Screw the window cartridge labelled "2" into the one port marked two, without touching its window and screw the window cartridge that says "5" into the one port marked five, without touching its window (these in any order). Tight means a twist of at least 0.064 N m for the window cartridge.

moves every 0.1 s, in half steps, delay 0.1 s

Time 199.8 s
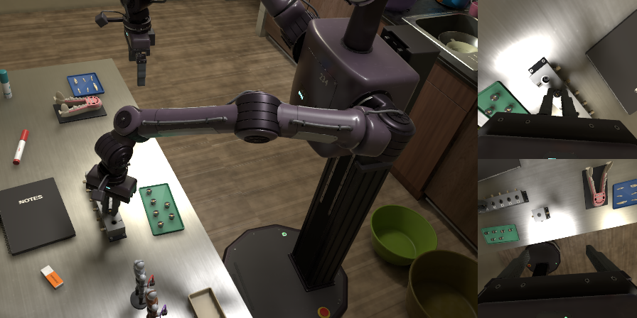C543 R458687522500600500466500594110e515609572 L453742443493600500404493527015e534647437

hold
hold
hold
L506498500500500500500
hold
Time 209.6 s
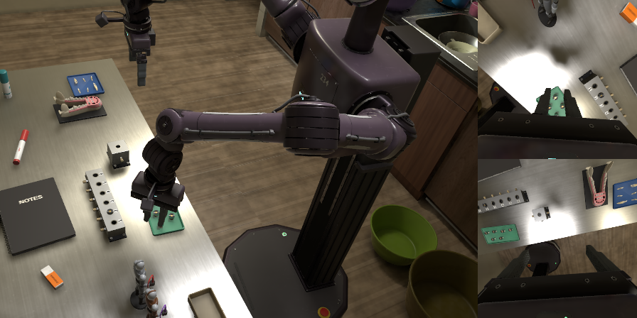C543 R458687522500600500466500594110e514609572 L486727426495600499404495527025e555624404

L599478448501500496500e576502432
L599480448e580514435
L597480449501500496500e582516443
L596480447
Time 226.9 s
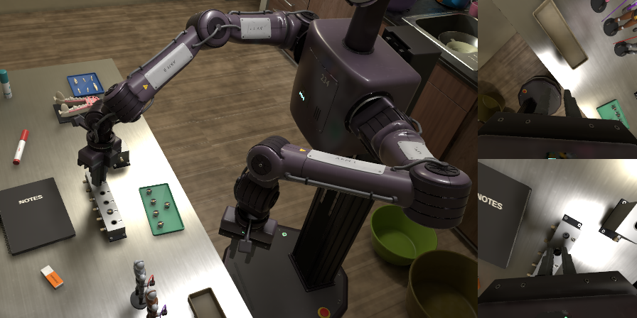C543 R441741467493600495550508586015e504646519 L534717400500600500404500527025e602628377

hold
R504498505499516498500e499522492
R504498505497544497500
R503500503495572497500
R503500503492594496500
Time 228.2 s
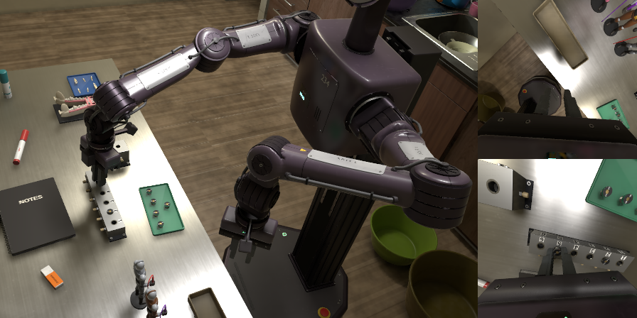C543 R441741467493600495556500417015e505657515 L534717400500600500404500527025e602628377

R504500505492610494500e503502495
R504498505492610494500e503502495
R504498505492610496500e504506492
R504498505492610496500e506506492
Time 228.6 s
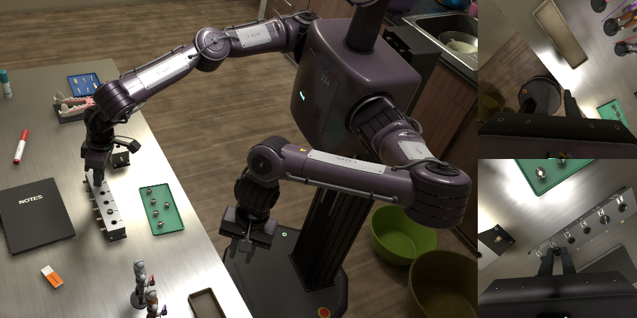C543 R441741467493600495484494401015e505657515 L534717400500600500404500527025e602628377

R504498505490610495500e503506497
R504498505490610495500e501504497
R504500505490612495500e504506499
R504500505491612497500e501506496
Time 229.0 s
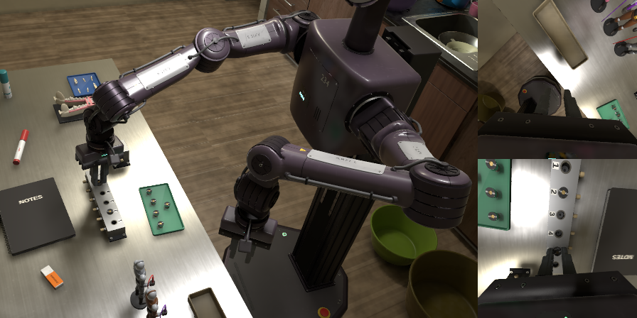C543 R441741467493600495415492448015e506657515 L534717400500600500404500527025e602628377

R504500505492610496500e503502495 Le494502500
R504498505492610494500e504504494
R504498505492610494500e505508490
R504500505492610494500e504504492
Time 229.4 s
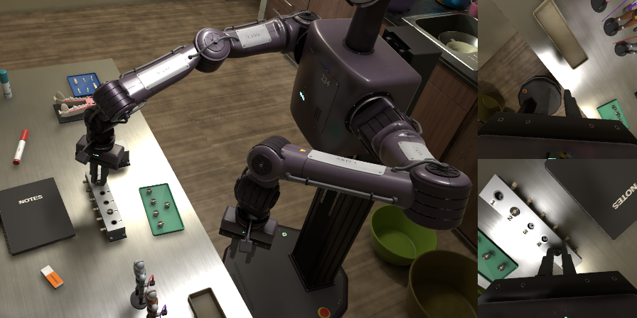C543 R441741467493600495405495531015e505658515 L534717400500600500404500527025e602629377

R504500505492610496500e503502495
R504498505491610497500e501508497
R504498505490602495500e503510497
R504498505492584494500e503502495
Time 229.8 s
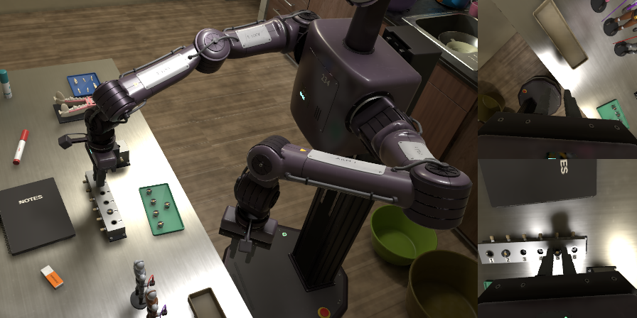C543 R441741467493600495468502595015e506658514 L534717400500600500404500526025e602629377

R504498505495554497500
R504498505498522501500
R504498505498506501500
hold
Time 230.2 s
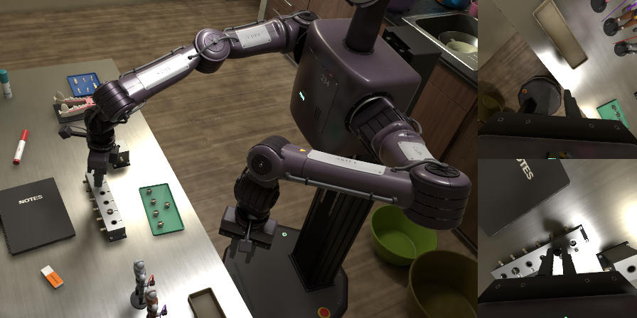C543 R441741467493600496493504600015e506658514 L534717400500600500404500527025e602629377

hold
R504498505498500501510
R504498505498500501508
hold
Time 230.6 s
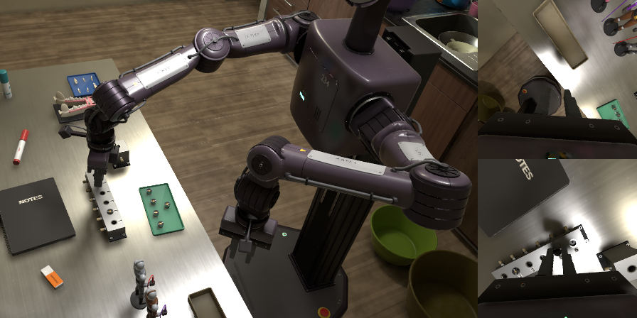C543 R441741467493600495493504600015e505658515 L534717400500600500404500527025e602629377

hold
hold
hold
R508498504502484499500
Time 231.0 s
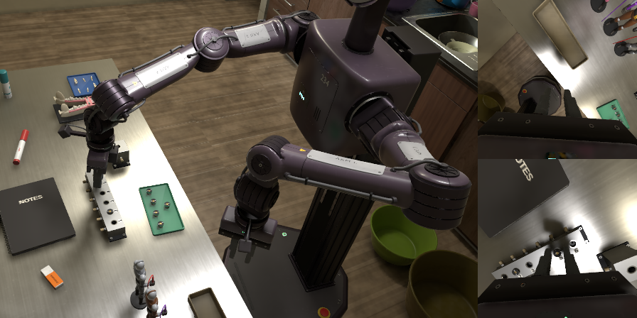C543 R441741467492600495493505600023e505658515 L534717400500600500404500527025e602629377

R506498504503456501500
R506498504504428505500
R505498509506406506500
R506498506508394506500e497478505
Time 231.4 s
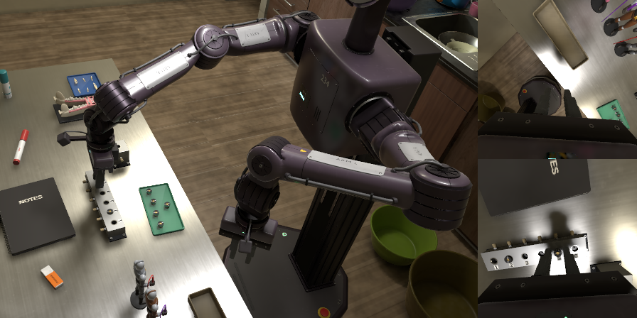C543 R441741466492600495453501588023e505656516 L534717399500600500404500526025e602629377

R506498504508392506500e502482499
R504498505508390506500e503496495
R504500505508390506500e504506492
R503500503508390506500e505510490
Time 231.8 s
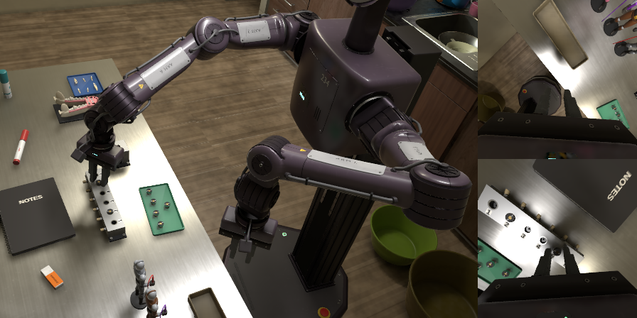C543 R441741467493600495401493513023e504651518 L534717400500600500404500527025e602629377

R504498505508390506500e503510491
R504496505508390506500e501506491
R504498505508390506500e501504491
R505500503508390506500e503506491
